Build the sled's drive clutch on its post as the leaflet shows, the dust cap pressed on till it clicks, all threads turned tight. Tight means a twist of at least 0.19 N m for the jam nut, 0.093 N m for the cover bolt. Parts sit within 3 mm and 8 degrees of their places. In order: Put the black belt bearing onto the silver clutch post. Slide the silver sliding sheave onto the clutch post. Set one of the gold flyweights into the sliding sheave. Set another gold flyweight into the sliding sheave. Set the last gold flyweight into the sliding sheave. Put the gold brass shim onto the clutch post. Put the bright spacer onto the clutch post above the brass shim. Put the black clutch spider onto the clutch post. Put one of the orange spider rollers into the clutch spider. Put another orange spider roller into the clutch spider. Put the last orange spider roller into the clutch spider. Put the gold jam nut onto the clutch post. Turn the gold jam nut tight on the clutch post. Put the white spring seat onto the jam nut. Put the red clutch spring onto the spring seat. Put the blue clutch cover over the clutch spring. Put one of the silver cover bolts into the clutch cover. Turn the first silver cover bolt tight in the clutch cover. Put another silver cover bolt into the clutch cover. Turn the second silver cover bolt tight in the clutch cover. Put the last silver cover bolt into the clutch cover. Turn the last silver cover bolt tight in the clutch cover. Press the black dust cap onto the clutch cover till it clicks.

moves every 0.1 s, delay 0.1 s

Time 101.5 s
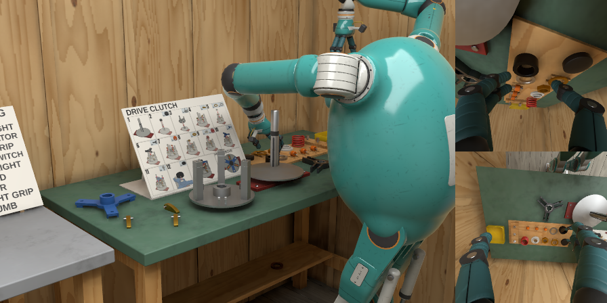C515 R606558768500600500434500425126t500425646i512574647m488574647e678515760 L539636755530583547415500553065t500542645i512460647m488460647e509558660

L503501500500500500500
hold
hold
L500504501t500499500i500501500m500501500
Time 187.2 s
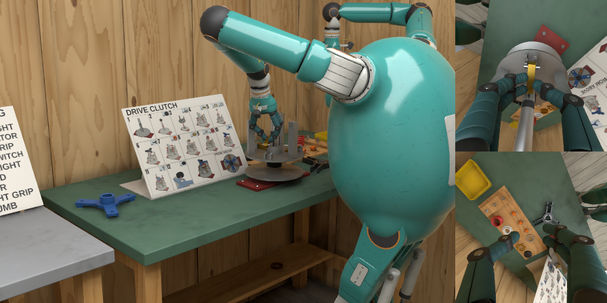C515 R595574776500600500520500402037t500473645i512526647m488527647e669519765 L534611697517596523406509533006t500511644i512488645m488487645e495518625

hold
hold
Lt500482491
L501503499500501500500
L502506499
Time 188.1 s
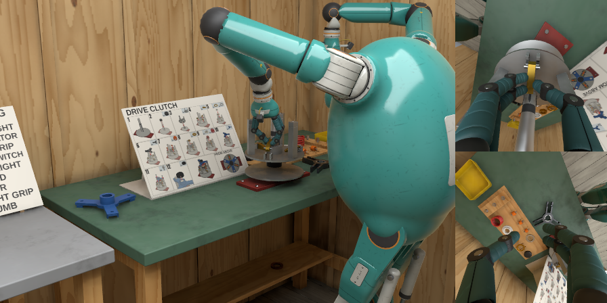C515 R595574776500600500520500402037t500473645i512526647m488527647e669519765 L534614697516596524406508533006t500511644i512488645m488487645e495520626

hold
hold
hold
L501500500500499501500
L501501500
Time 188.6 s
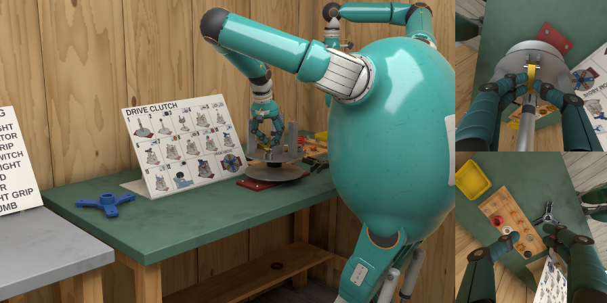C515 R595574776500600500520500402037t500473645i512526647m488527647e669519765 L534614697516596524405507532006t500511644i512488645m488487645e495520626

L501503500
L500505500
L499505500
L499504500
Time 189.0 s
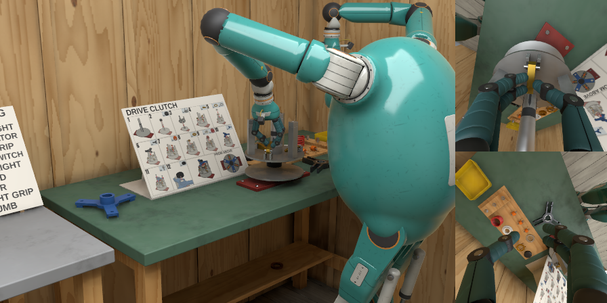C515 R595574776500600500520500402037t500473645i512526647m488527647e669519765 L535616697515596525405507532006t500511644i512488645m488487645e495520627

L500505500
L500499499
hold
hold
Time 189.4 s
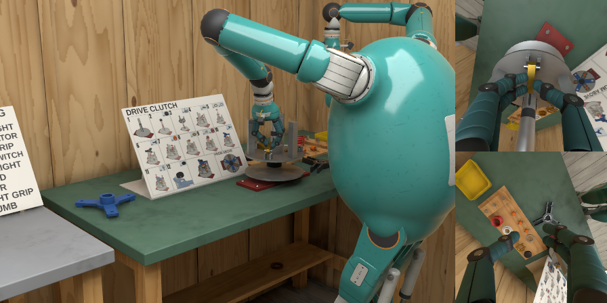C515 R595574776500600500520500402037t500473645i512526647m488527647e669519766 L534616697515596524405507532006t500511644i512488645m488487645e495520627

L500500500
hold
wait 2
L499499500
L499500500
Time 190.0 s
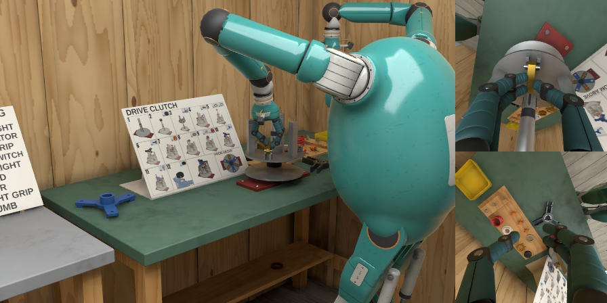C515 R595574776500600500520500402037t500473645i512526647m488527647e669519765 L534616697515596524405507532006t500511644i512488645m488487645e495520627

L500502500
L500504500
L500505500
L500505500
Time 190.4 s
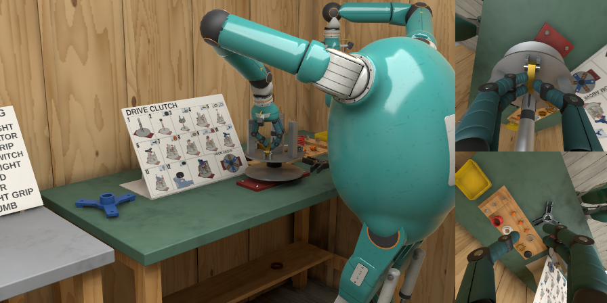C515 R595574776500600500520500402037t500473645i512526647m488527647e669519765 L534617697515596524405507532006t500511644i512488645m488487645e495521627

L500505500
L500503500
hold
L500500500
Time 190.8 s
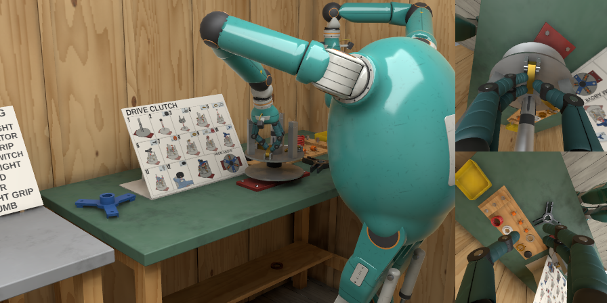C515 R595574776500600500520500402037t500473645i512526647m488527647e669519765 L534619697515596524405507532006t500511644i512488645m488487645e495522628

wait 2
L500500500t500491496i500508496m500509496
Lt500501500i500501500m500501500
Lt500501500i500498500m500498500
Lt500502500i500498500m500497500
hold
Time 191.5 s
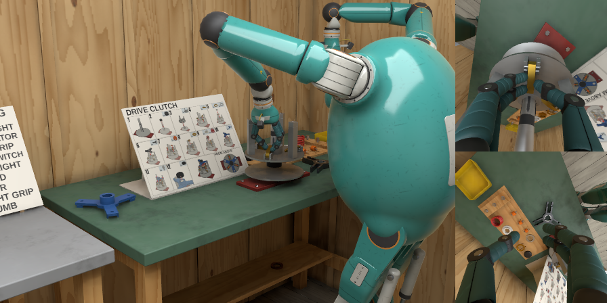C515 R595574776500600500520500402037t500473645i512526647m488527647e669519765 L534619697515596524405507532010t500513644i512486646m488486646e495522628

Li500499500m500499500
Lt500503501i500498501
Lt500504501m500499501
Lt500504501i500498501
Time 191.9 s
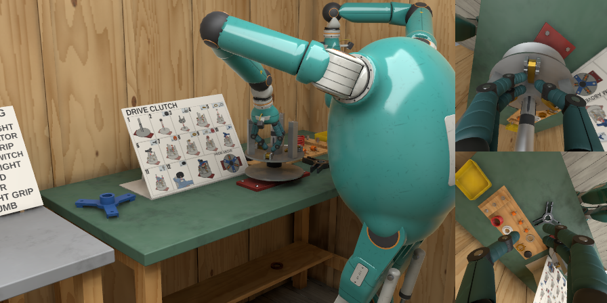C515 R595574776500600500520500402037t500473645i512526647m488527647e669519765 L534619697515596524405507532014t500515645i512484646m488484646e495522628

Lm500498501
hold
R497503500500502500500t500491500i500508500m500508500 L500495499i500499500
R492508501500505500500t500487500i500513500m500513500 L499487498
R485515502500510500500 L491479493500500501500t500501500
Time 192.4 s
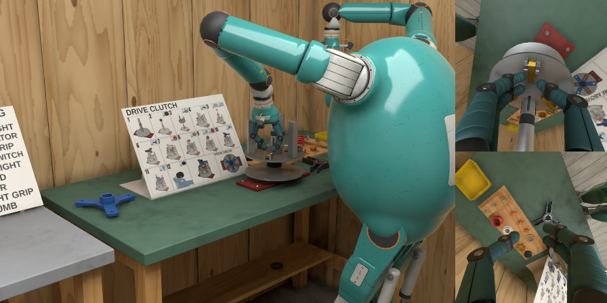C515 R594575776500600500518500402043t500469645i512529647m488529647e668520766 L534617697515596524405507531017t500518645i512483647m488483647e495521627

R476523503500515500500 L480473482499501501500
R468530504501520500500 L470470472497502502500
R462536504501525500500 L463469466495503503500
R459540505500527500500 L460469463494504503500e503488453
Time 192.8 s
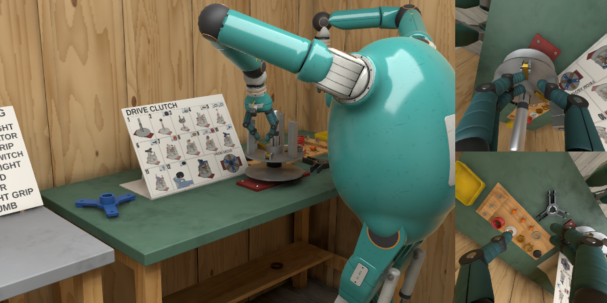C515 R583586777500600500492500400062t500460645i512539647m488539647e654523770 L524605687513597522406505533019t500518645i512483647m488483647e494516609

R458541505500527501500e455512505 L459470462494504504500
R458541505501527501500 L459471462494504504500
R458539505501527501500 L459471461494504504500
R459542505501527500500 L458473461494504504500
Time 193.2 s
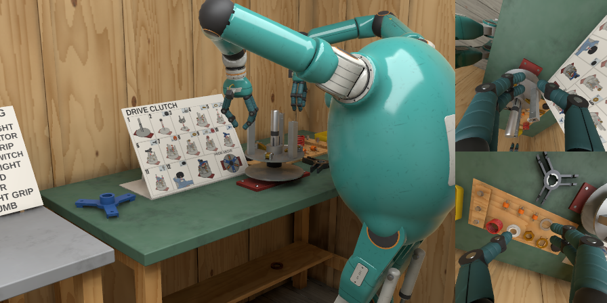C515 R564604779500600500452500412062t500460645i512539647m488539647e633530771 L506592670509599513408503538019t500519645i512483647m488483647e497513589

R458541505501527500500 L457472462494504505500
R457540505501527501500 L459474462494504505500
R458540505501527501500e452529485 L462475464494504505500
R461537505501525501500e455529482 L468479470495503504500
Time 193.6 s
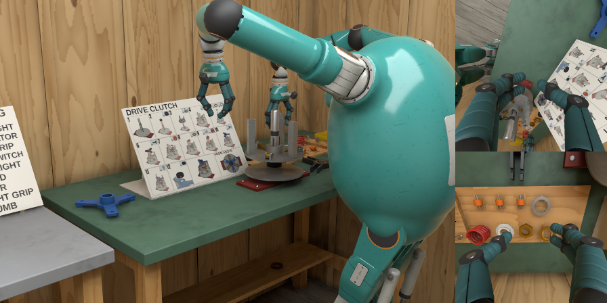C515 R546623781501600500421500439062t500460645i512539647m488539647e612543767 L489580653503600505410501544019t500519645i512483647m488483647e501514576

R466532505501522501500e460530480 L477486479496502503500
R474525504501517501500 L486492489
R482515503501511501500 L495496496
R490509502500506500500
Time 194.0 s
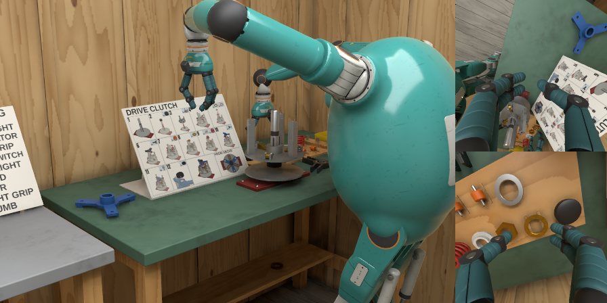C515 R532636783500600500406500465062t500460645i512539647m488539647e598554758 L480574645500600501411500546019t500519645i512483647m488483647e502514573

R496504500500503500500
hold
hold
R500504502t500501500i500499500m500499500
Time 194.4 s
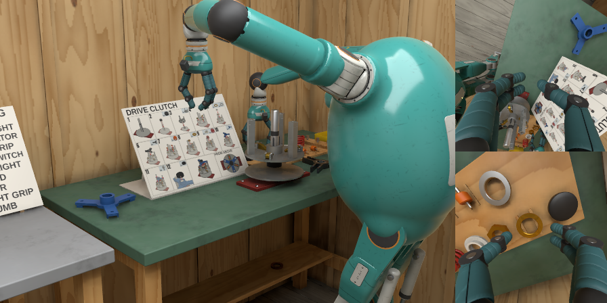C515 R531637783501600500405500469062t500460645i512539647m488539647e596556757 L480575645500600500411500546019t500519645i512483647m488483647e502514574

R500509503500499501500
R501515503t500504500i500497500m500497500
R500517503t500502500i500498500m500498500
R500515501t500504500i500497500m500497500
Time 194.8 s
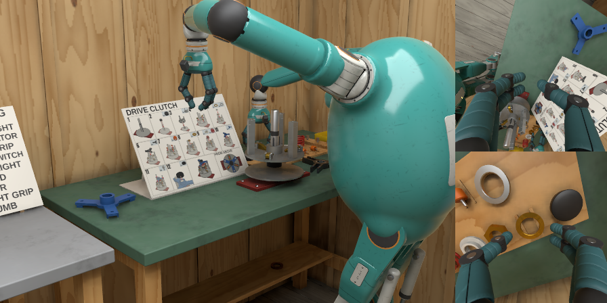C515 R531642784500600500405500469059t500462645i512538647m488538647e595560756 L480575645500600500411500546019t500519645i512483647m488483647e502514574

R500510501t500499500i500499500m500499500
R500505500t500499500
Ri500501500
hold
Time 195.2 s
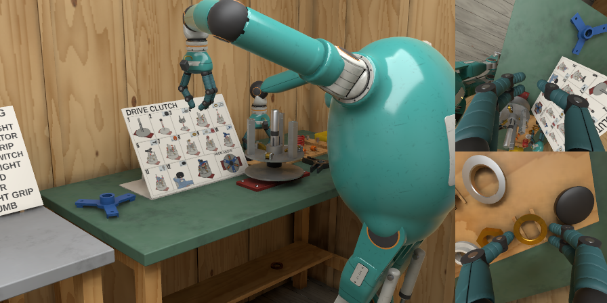C515 R531646784500600500405500469057t500462645i512536647m488536647e595562755 L480575645500600500411500546019t500519645i512483647m488483647e502514574

R500500501t500504500i500496500m500496500
Rt500505500i500495500m500495500
Ri500495500m500495500
Rt500505500i500495500m500499500
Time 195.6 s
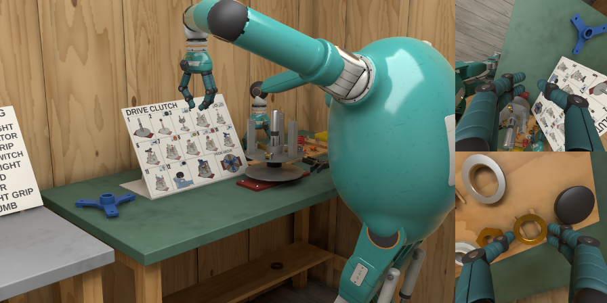C515 R531646785500600500405500469051t500466645i512533647m488534647e595562755 L480575645500600500411500546019t500519645i512483647m488483647e502514574

Rt500503500i500498500m500498500
Rt500506499i500495499m500494499
Rt500510497i500492498m500491498
hold
Rt500510498i500489498m500490498
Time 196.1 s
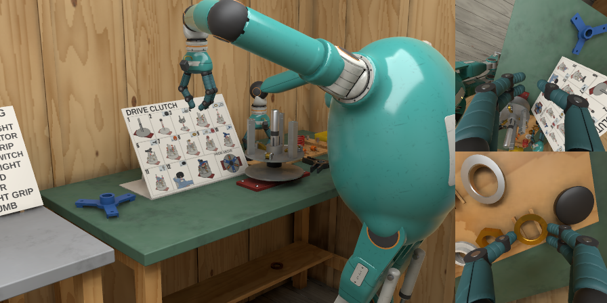C515 R531646784500600500405499468046t500469645i512533647m488532646e595562755 L480575645500600500411500546019t500519645i512483647m488483647e502514574

Ri500487498m500491499
hold
hold
hold
R501490501501500500500
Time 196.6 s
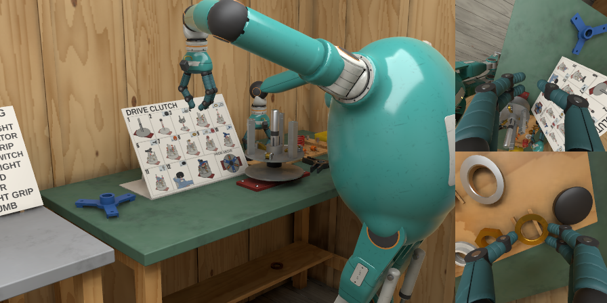C515 R530646784499600500405499468045t500470645i512533647m488530646e595562755 L480575645500600500411500546019t500519645i512483647m488483647e502514574

R501477500
R501460496i500487497m500497499e510468512
R501449489499501500500t500508498i500491498m500499500e513460512 L500500500
R503446479499505500500t500506499i500492498m500501500e517456512
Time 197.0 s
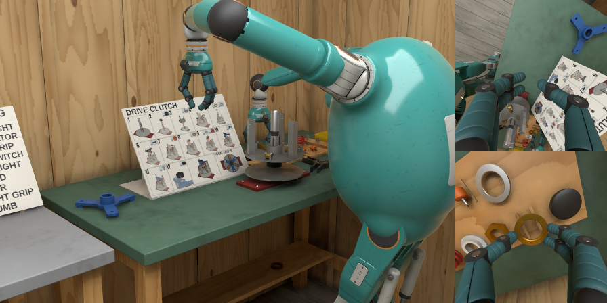C515 R531633783499600501405499469044t500469645i512532647m488527646e599550760 L480575645500600500411500546019t500519645i512483647m488483647e502514574

R506448468500507500500e518457509 Le501497501
R508452460500509500500t500505499i500490498e517460505
R507454455500510500500t500506499m500499500e514462500
R508460451500510499500t500507499i500489498m500498500e509467497
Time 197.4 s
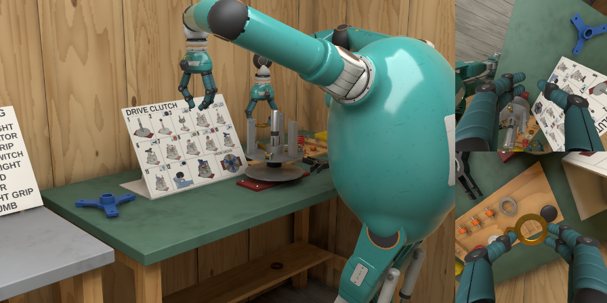C515 R533611768498600501402498480045t500469645i512533647m488529646e607531762 L480574645500600500411500546019t500519645i512483647m488483647e502514574

R508462450500510500500t500509498i500488498m500497500e507468495
R508464448500510500500e504470492
R508467446500510500500t500508498i500490498e501473489
R508469444500509500500e498473486
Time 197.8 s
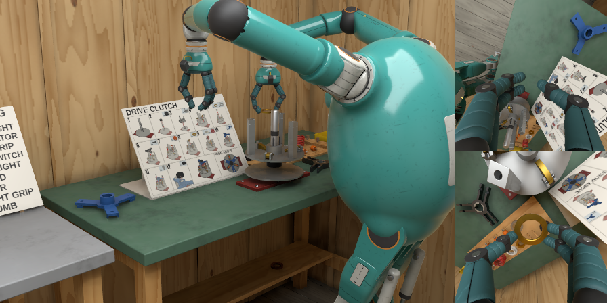C515 R537594746498600502400498495044t500469645i512533647m488528646e609518759 L480575645500600500411500546019t500519645i512483647m488483647e502514574

R509473444499509499500t500506499i500492499m500499500e495475484
R509482446499509499500m500500499
R507490452500508500500m500501500
R505503468500506500500t500505499i500492499
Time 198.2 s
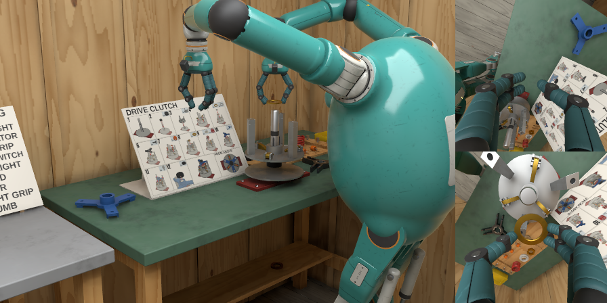C515 R541584722499600502400498508044t500469645i512533647m488528646e606509752 L480575645500600500411500546019t500519645i512483647m488483647e502513574

R502511484500504500500t500506499i500490498m500499500
R501509494t500507499i500489498m500498500
hold
R500500500499500500500
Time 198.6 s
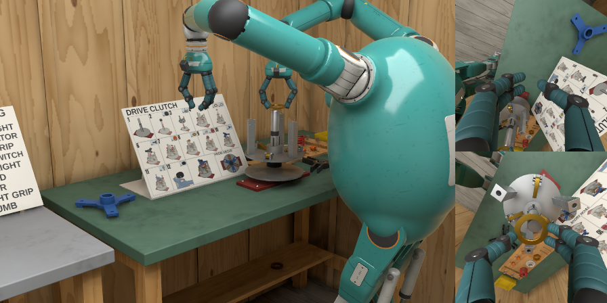C515 R542587715499600503401498513044t500469646i512533647m488528646e604509751 L480575645500600500411500546019t500519645i512483647m488483647e502513574

Ri500492499m500499500
R499500501t500506499m500501500
R496502500498501500500t500505499i500493499
R494504499497501500500t500504499
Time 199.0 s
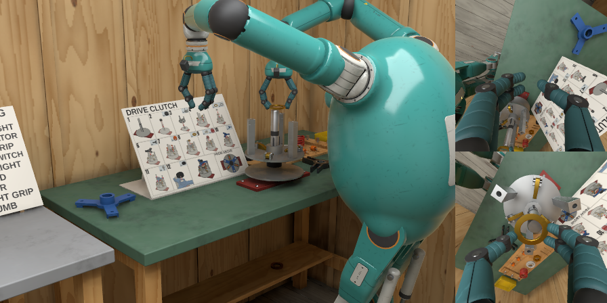C515 R541587715499600502401499513045t500469646i512533647m488529646e604510751 L480575645500600500411500546019t500519645i512483647m488483647e502513574

R495509499
R498514500499500501500i500491498m500497499
R500521500t500506499e496507502
R501526501i500490498m500496499e494509501
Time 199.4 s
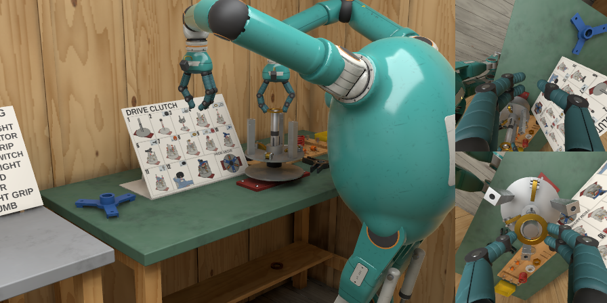C515 R540592715498600499401498514045t500468646i512533647m488528646e602513752 L480575645500600500411500546019t500519645i512483647m488483647e502514574

R500529500t500507498e492513501
R500528500e492513501
R501529500m500498500e492514501
R500526500
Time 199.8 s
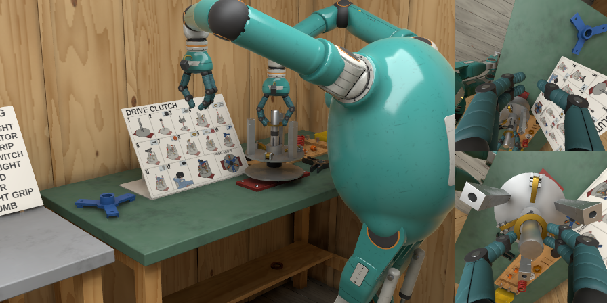C515 R540605715498600499401499514044t500468645i512532647m488527646e599519752 L480575645500600500411500546019t500519645i512483647m488483647e502514574

R499519500
R500514500t500506499i500492499
R500507500t500502500i500497500m500499500
Rt500499500i500501500m500501500
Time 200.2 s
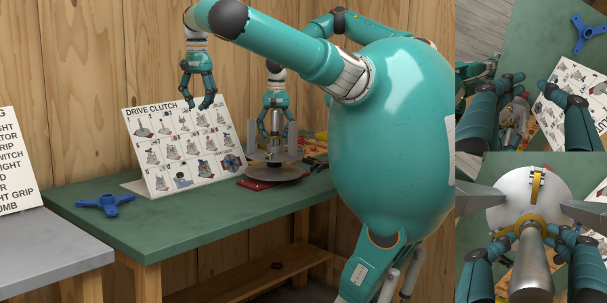C515 R540613715498600499401498514044t500468645i512532647m488527646e597523753 L480575645500600500411500546019t500519645i512483647m488483647e502514574

Rt500498500i500502500m500502500
Rt500497500i500503500m500504500
Rt500496500i500504500m500505500
Rt500496500i500503500m500507500
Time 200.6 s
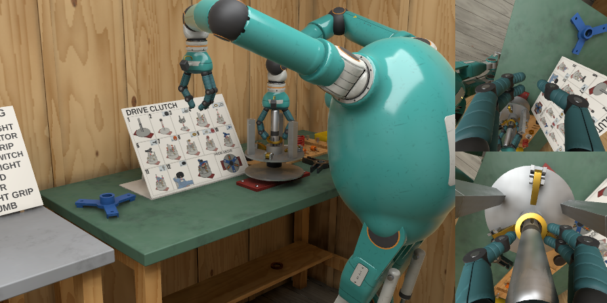C515 R540613715498600499401498514049t500466645i512535647m488530646e597523753 L480575645500600500411500546019t500519645i512483647m488483647e502514574

Rm500506500
Rt500498500
hold
hold
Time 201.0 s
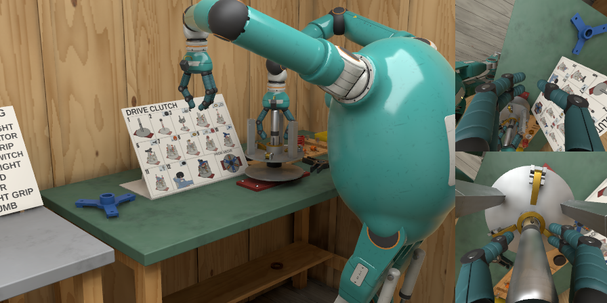C515 R540613715498600499401498514057t500462645i512537647m488536646e597523753 L480575645500600500411500546019t500519645i512483647m488483647e502514574

hold
R500491500
R500481500
R500469500
R500459500e510478497
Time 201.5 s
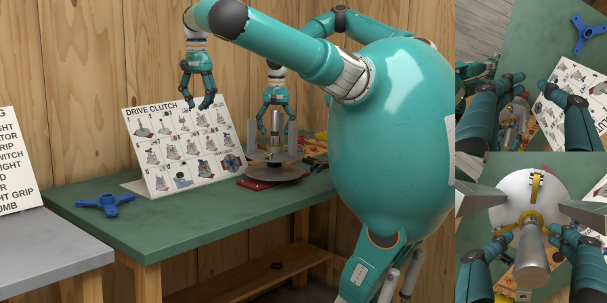C515 R540605715498600499401498514057t500462645i512537647m488536646e599519753 L480575645500600500411500546019t500519645i512483647m488483647e502514574

R500454500
R500456500
R500467500
R499479500
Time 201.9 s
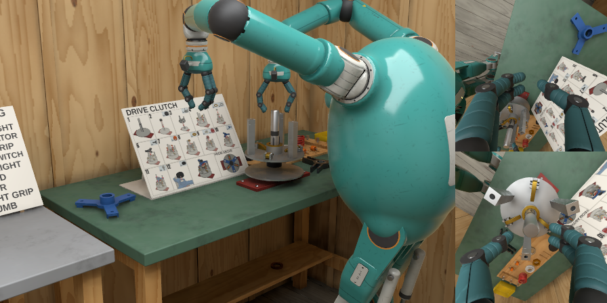C515 R540587715498600499401498514057t500462645i512537647m488536646e604510751 L480575645500600500411500546019t500519645i512483647m488483647e502514574

R499490499
R500497500
hold
hold
hold
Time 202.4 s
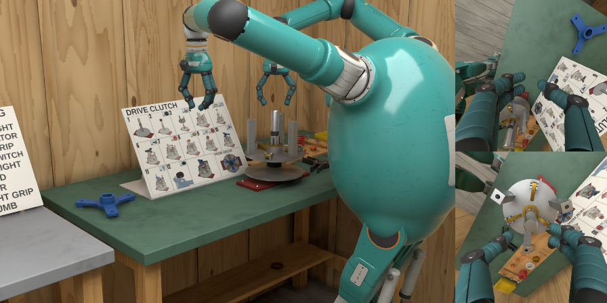C515 R540584715498600499401498514057t500462645i512537647m488536646e604509751 L480575645500600500411500546019t500519645i512483647m488483647e502514574

hold
Rt500498501i500502500m500503501
Rt500489503i500511502m500511503
Rt500476503i500521502m500522503
Rt500467500i500532500m500532500
Rt500473498i500524499m500524499
Rt500485497i500517497m500518497
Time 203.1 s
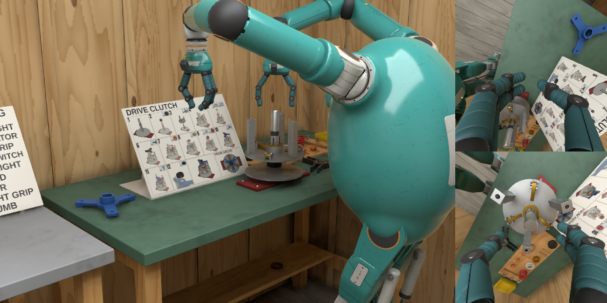C515 R540584715498600499401498514110t500435648i512562649m488562649e604510751 L480575645500600500411500546019t500519645i512483647m488483647e502514574

Rt500494498i500508498
hold
hold
R501504507t500508500i500491500m500492500
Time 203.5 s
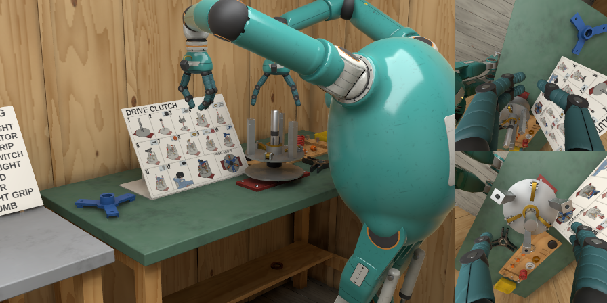C515 R540584715498600499401498514126t500425646i512574647m488574647e604510751 L480575645500600500411500546019t500519645i512483647m488483647e502514574

R503510516t500512500i500488500m500488500
R505518529500501499500i500489500e510508511
R507523539t500509499i500490499m500490499
R508527544500501500500t500507499i500489499m500490499
